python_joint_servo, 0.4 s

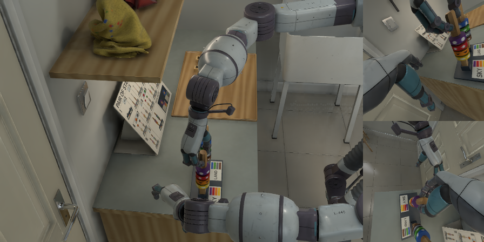R joints 102 -7 -91 65 83 -72 17, 682 325 242, -20 -28 -94, 53 77 -34, 23, tips 22 36 153, 34 80 154, 9 79 155. L joints 64 64 -55 74 119 -48 -61, 765 486 145, 17 -18 -97, -67 70 -25, 119, tips 22 14 152, 30 -130 154, 6 -130 154. Torso joints 527. Base. Camera 601 1229 1225, 12 -73 -67, -99 -12 -4
right.servo_j([1.784, -0.114, -1.589, 1.129, 1.442, -1.249, 0.296])
right.gripper.move(0.023)
right.move_thumb(0.022, 0.036, 0.153)
right.move_index(0.034, 0.080, 0.154)
right.move_middle(0.009, 0.079, 0.155)
left.servo_j([1.126, 1.119, -0.959, 1.290, 2.070, -0.838, -1.066])
left.gripper.move(0.119)
left.move_thumb(0.022, 0.014, 0.152)
left.move_index(0.030, -0.130, 0.154)
left.move_middle(0.006, -0.130, 0.154)
torso.move(0.527)
base.move(0.000, 0.000, 0.000)

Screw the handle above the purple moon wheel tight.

right.servo_j([1.805, -0.114, -1.620, 1.199, 1.275, -1.400, 1.187])
right.gripper.move(0.008)
right.move_thumb(0.023, 0.049, 0.150)
right.move_index(0.033, 0.075, 0.153)
right.move_middle(0.009, 0.072, 0.152)
left.servo_j([1.127, 1.121, -0.959, 1.293, 2.069, -0.838, -1.065])
